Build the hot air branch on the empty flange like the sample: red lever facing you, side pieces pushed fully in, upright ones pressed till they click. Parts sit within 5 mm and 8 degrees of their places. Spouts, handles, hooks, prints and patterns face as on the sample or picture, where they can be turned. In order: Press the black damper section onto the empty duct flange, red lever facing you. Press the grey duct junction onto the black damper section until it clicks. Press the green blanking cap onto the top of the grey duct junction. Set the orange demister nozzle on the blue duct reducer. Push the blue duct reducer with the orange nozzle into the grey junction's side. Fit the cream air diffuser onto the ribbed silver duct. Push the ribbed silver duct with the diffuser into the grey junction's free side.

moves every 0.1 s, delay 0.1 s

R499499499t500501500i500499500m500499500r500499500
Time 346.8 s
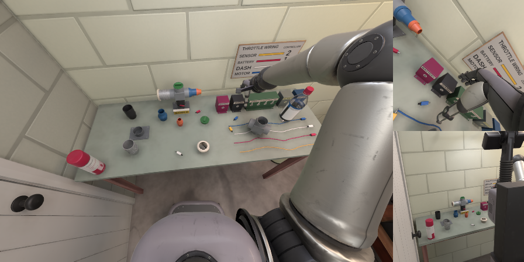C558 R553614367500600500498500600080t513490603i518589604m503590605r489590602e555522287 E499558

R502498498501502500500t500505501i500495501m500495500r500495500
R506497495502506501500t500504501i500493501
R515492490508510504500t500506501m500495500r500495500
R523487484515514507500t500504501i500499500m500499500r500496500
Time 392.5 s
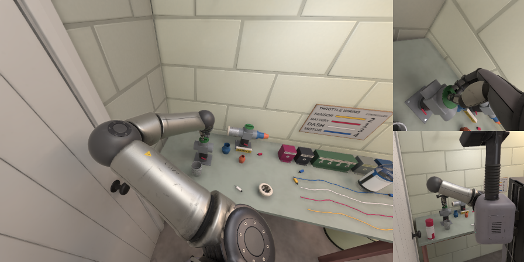C541 R507616373500600500515500599009t513526605i518549605m503547604r489546602e461548297 E443541

R513478499500491500500t500494499i500509500m500509500r500508500
R530483500501485500500t499485500i500516500m500516501r500518500
R547490501501478500500t499481500i499519500m500520501r500521500
R561502501501473500500r500516500e552488550
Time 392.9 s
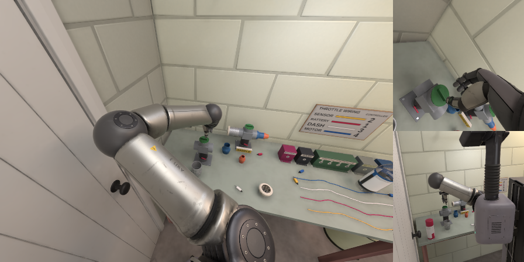C541 R515610374500600500501500600037t513514605i518565605m503564605r489563602e467542302 E443541

R568514500500469500500r500510500e564496557
R568526496500467500500i500503500m501503500e571506557
R565535493500465500500
R561542489500465500500
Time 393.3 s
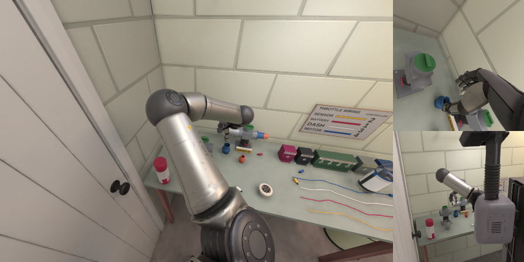C541 R534615373500600500470500595053t512506605i518572605m503572605r489572602e483541315 E443541

R558546487500466500500
R554549486500468500500
R549548487500470500500
R537541489500476499500
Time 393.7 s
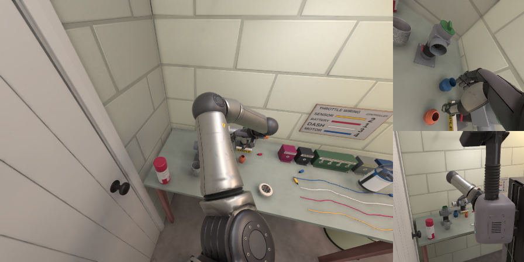C541 R555632369500600499433500574054t512506605i518572605m504572605r489572602e513553331 E443541

R524531493501483499500
R511518496501490499500
hold
hold
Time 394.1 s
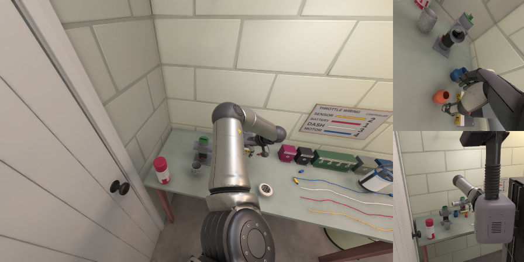C541 R561640368500600500422500563054t512506605i518572605m504572605r489572602e522559332 E443541

R500500499500500500500
hold
hold
R499505499
R498511498
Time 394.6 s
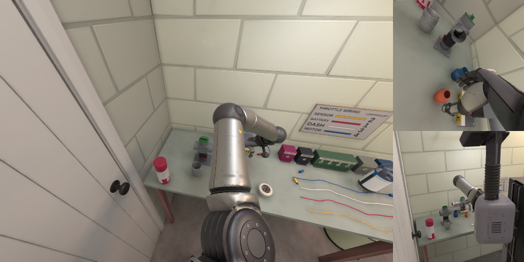C541 R561641368500600500422500563054t512506605i518572605m504572605r489572602e522559332 E443541

R498519497
R499524498t500504500i500496500m500496500r500496500
R500524498t500512500i500488500m500488500r500488500
R500520499i500488500m500488500r500488500
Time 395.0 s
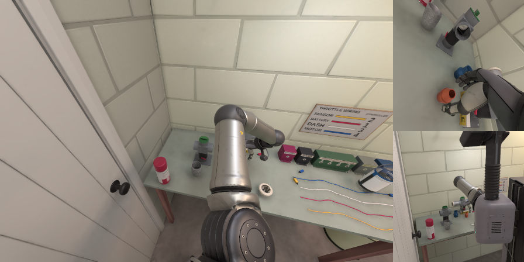C541 R561647367500600500422500563050t512508605i518570605m504570605r489570602e525562333 E443541

R499513499t500511500i500488500m500488500r500488500
Rt500510500i500494500m500495500r500494500
Rt500499500m500499500r500494500
Rt501512497i500493498m500497499
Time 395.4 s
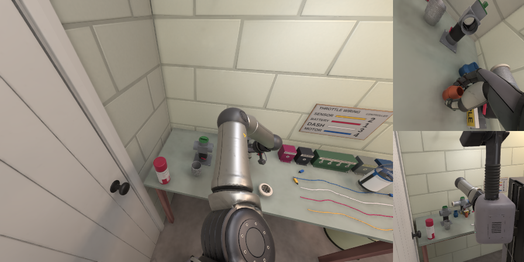C541 R561651367500600500422500563029t512517605i518559606m504559606r489558602e526563333 E443541

Rt503526491i499485495m500492497
Rt504536485i499481493m500489496
Rt504534486i499480493
Rt504534485i499478492m501487495r500497500
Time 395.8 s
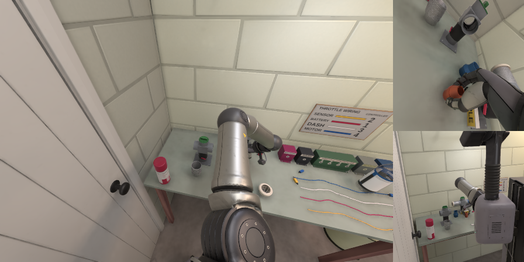C541 R561651367500600500422500563026t513520604i518558605m503559605r489554602e526563333 E443541

R500495499
R500487499
R495475502500496501500
R488464508499488501500
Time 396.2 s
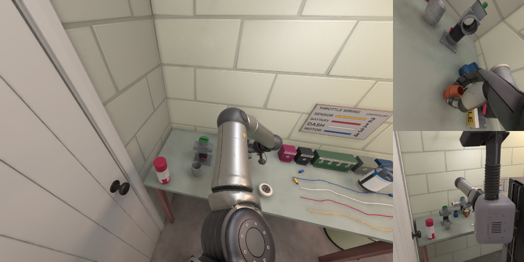C541 R561649367500600500422500563025t513520604i518558605m503559605r489551602e525562333 E443541

R476456514498478502500
R464452518497470502500
R458457522498467502500
R459469527499469501500
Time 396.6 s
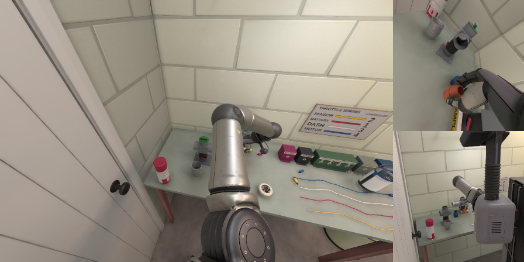C541 R553636372498600498409499542025t513520604i518558605m503559605r489551602e518559332 E443541

R467484531501473500500
R477499532503478499500
R487508526503484499500
R494513515
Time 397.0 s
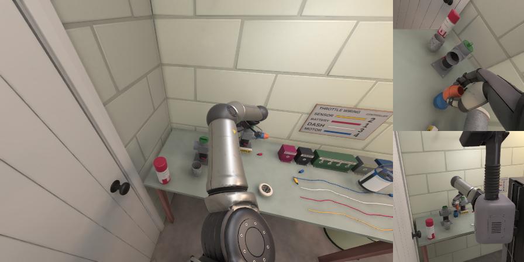C541 R543631382499600498401500513025t513520604i518558605m503559605r489551602e519562333 E443541

R498511506
hold
R499502500501500500500
hold
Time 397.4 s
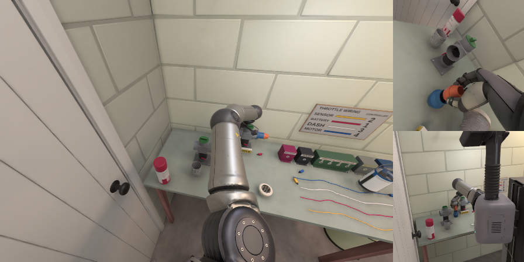C541 R542634384500600499400500507025t513520604i518558605m503559605r489551602e521565333 E443541

hold
hold
R500500499
R501501499500500501500
R502502499
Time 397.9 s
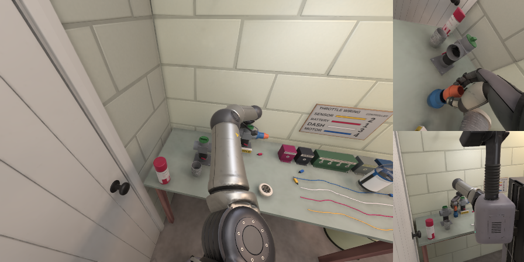C541 R542635385500600500400500507025t513520604i518558605m503559605r489551602e521565334 E443541

R501504499
R500505500
R499506500
R500506499
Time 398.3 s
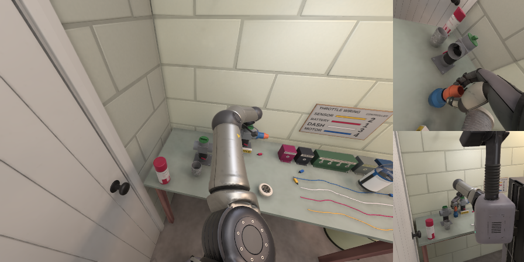C541 R542636385499600500400499507025t513520604i518558605m503559605r489551602e522566334 E443541

R500506499
R500506499
R500507499t503533486
R500507499
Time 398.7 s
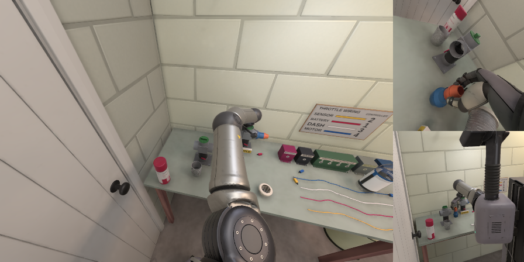C541 R542639385499600500400499507025t513520604i518558605m503559605r489551602e523568334 E443541

R499507499
R499506499e505502500
R499506499
R500506499
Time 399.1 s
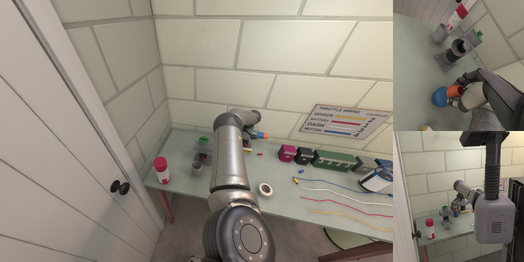C541 R542641385499600500400499507025t512520604i518558605m503559605r489551602e524568334 E443541

R500507499
R500506499
hold
R500500500
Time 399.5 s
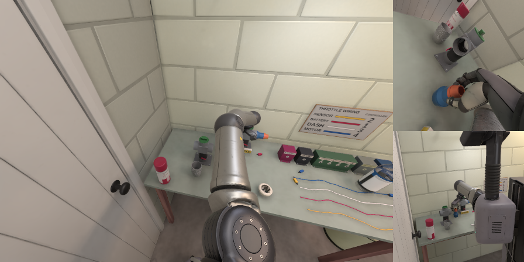C541 R542642385499600500400499507025t512520604i518558605m503559605r489551602e525569334 E443541

hold
hold
hold
hold
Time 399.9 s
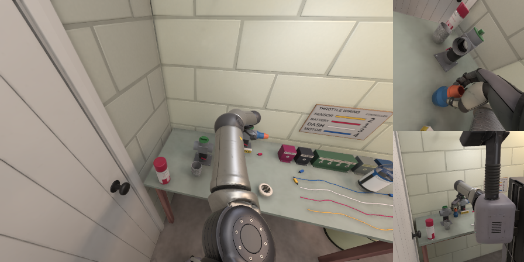C541 R542642385499600500400499507025t512520604i518558605m503559605r489551602e524569334 E443541

hold
Rt504530488i499480493
R500500499t501514497i499491498m500494499
Rt500499500i499500500m500501500
R500498499t500499500i499502500m500502500r500502500
R500492499t500498500i500503500m500503500r500504500
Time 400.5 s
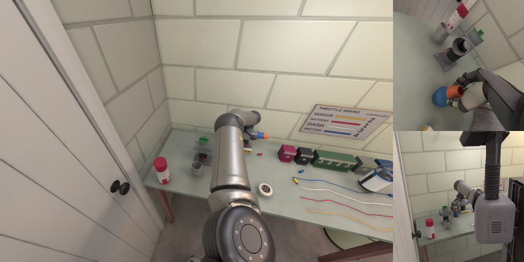C541 R542642385499600500400499507029t512518604i518559605m503560605r489551602e524569334 E443541

R500484499t500497500i500504500m500504500r500505500
R499476499t500490500i500509500m500509500r500513500
R499471498502500500500t501488500i500512500m500511500r500518500
R498476497507501500500t501491500i500508500m500508500
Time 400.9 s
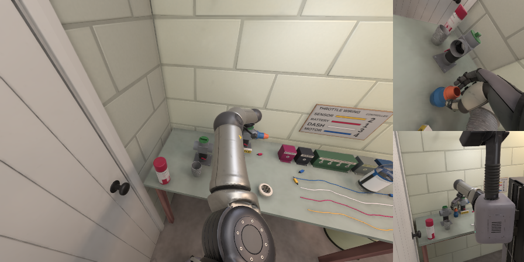C541 R543638385499600500400499507037t512514605i518564605m503565605r489558602e523567333 E443541

R498484495514503499500
R498491492523505498500t500499500
R498494488530506497500t500501500i499499500m500499500
R498499484534507495500
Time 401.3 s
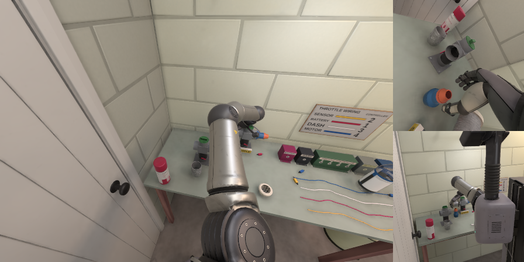C541 R542632384499599513401498510054t513505605i518572605m503573605r489572602e517559332 E443541

R497504481535508494500
R496511479535509492500t500501500r500499500
R494518478535510491500
R491525479533511490500
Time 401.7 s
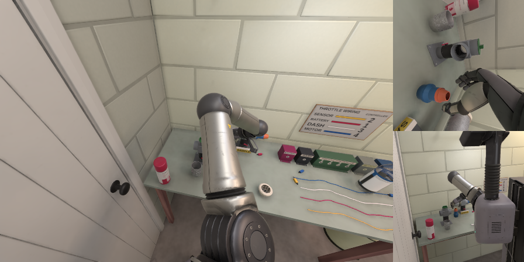C541 R541633380509584554402498519052t513507605i517571605m503572605r489572602e509548329 E443541

R490529480531512490500
R492524486524510491500
R496517491518508493500
hold
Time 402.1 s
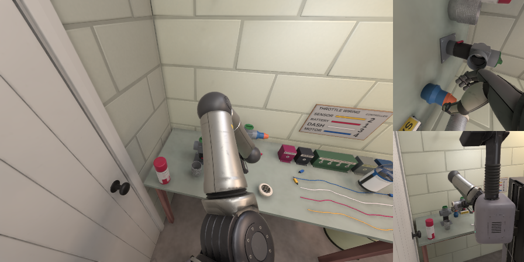C541 R539641375524560576405499531052t513507605i517571605m503572605r489572602e512551330 E443541

R499503498505502498500
hold
hold
hold
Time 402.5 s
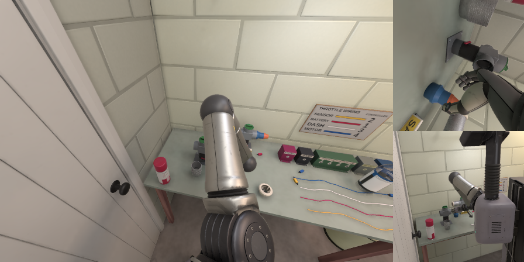C541 R539642375528555579406500533052t513507605i517571605m503572605r489572602e513552330 E443541

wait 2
R501502505
R503505510
R506510516501500499500
R508513520
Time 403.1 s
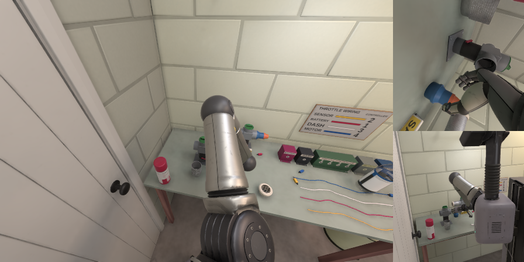C541 R539643377528554579406500533052t513507605i517571605m503572605r489572602e513552331 E443541

R508513520
R506511517
R503506510
hold
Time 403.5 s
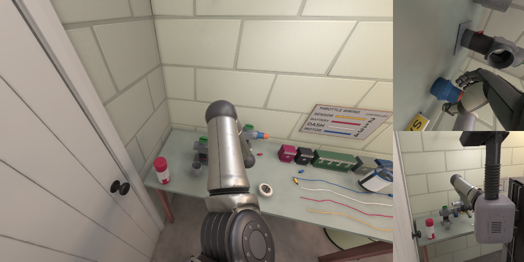C541 R542647383528554580406500533052t513507605i517571605m503572605r489572602e517557332 E443541

R500500501
hold
Rt500504500i500497500m500496500r500496500
Rt500512500i500489500m500488500r500488500
Rt500512500i500488500m500488500r500488500
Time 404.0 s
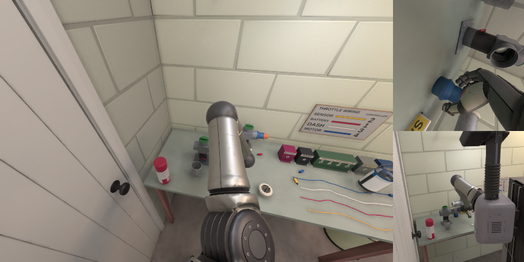C541 R542648384528554580406500533048t513509605i517570606m503569606r489569602e517558332 E443541

Rt500511500i500488500m500487500r500488500
Rt500510500i500488500m500488500r500489500
Rt501507499i500495499m500499499r500496500
Rt502519495i500492497m500499498r500498499
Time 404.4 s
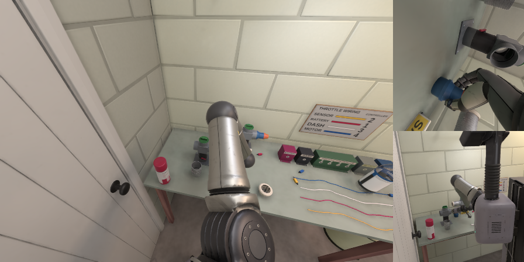C541 R542648384528554580406500533030t512515606i517558606m503557607r489556603e517558332 E443541

Rt503529491i500490496m500497497r500501499
Rt502526491i500488496r501498499
Rt502527491i500483495m501490497r501495499
Rt501525492i500482495m501489497
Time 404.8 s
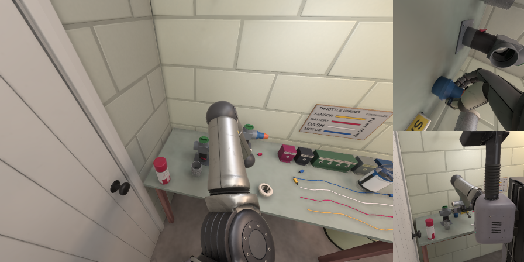C541 R542648384528554580406500533028t513519604i517560606m503560606r489558603e517558332 E443541

hold
Rt501526491
hold
hold
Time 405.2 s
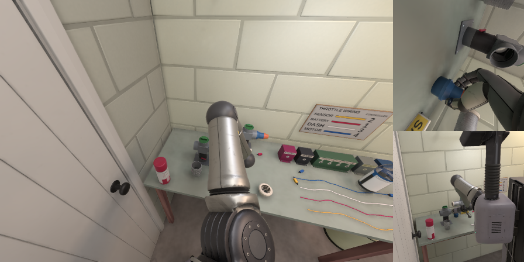C541 R542648384528554580406500533028t513517605i518559605m504558606r490556603e517558332 E443541

R500492500
R500485499500500501500
R499480497498502505500
R499480493496506512500
R498479485494509520500
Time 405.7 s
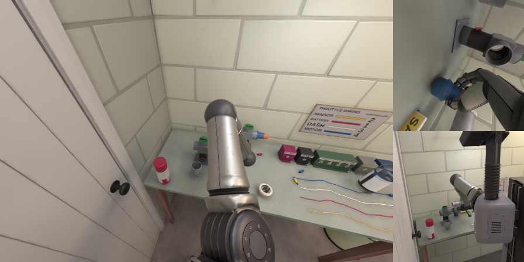C541 R542644383527555579406498534028t513518604i518558605m504558606r490556603e515554331 E443541

R498479476491512528500
R498478471489514533500e513476490
R498480470488515535500
R498483474487516535500
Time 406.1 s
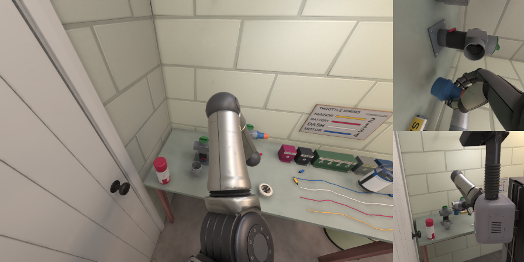C541 R541637376518570569416474548028t513518604i518558605m504558606r490556603e518546328 E443541

R498486478486517534500
R498489483486517534500
R498491487485518533500
R499494491485519533500
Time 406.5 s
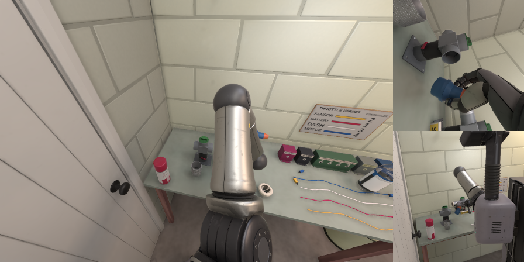C541 R540634369502582557438457565028t513518604i518558605m504558606r490556603e521542326 E443541

R499495494485520532500
R498497496485521532500
R497497497486521532500e508494496
R495498497486522532500e503496497
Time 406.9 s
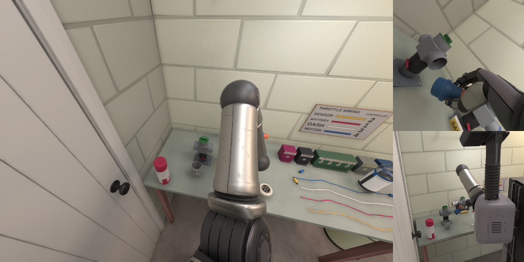C541 R539632367481588544471452583028t513518604i518558605m504558606r490556603e525539324 E443541

R494498497487522531500e502496497
R493498498488519527500e498497499
R492498498491515522500e495499500
R490498500494510514500e493500501
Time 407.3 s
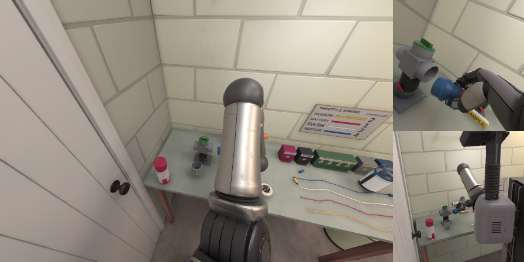C541 R537632366459583537512464593028t513518604i518558605m504558606r490556603e525538323 E443541

R488499501497505508500
R490499501
hold
hold
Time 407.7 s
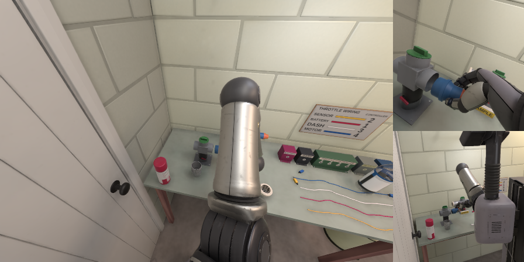C541 R533632366453580537521470593028t513518604i518558605m504558606r490556603e524537323 E443541

hold
hold
R500499500501500501500t502531489i499483495m500490496r500495498
R499499500501500504500t502532488i499482494
R499500500502500506500m500489496
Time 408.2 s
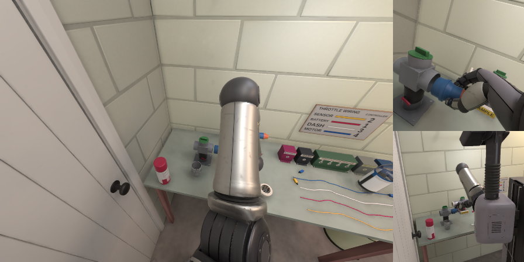C541 R533632366452580537521469593027t513518605i518558605m503558606r489555602e525538323 E443541

R499500499502499508500r501497499
R498500500502499507500
R496499500
R494499501
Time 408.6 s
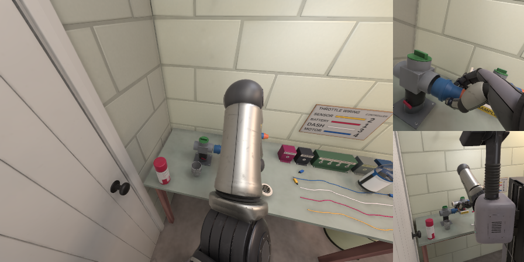C541 R533632366447575538523469592027t513518604i518558605m503558606r490556602e527539324 E443541

R492499501
R492499501
R492499501502500499500
R492499500503500499500
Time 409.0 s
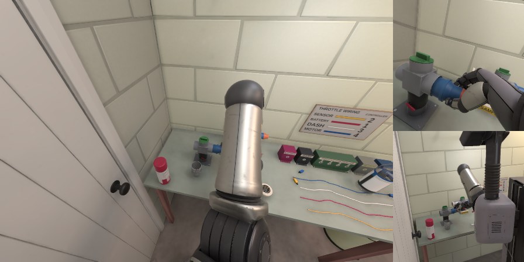C541 R531632367445574538523469592027t513518604i518558605m503558606r490556602e527539324 E443541

R492500500505500499500
R492500501506500499500
R492500501507500498500
R492500500507500498500
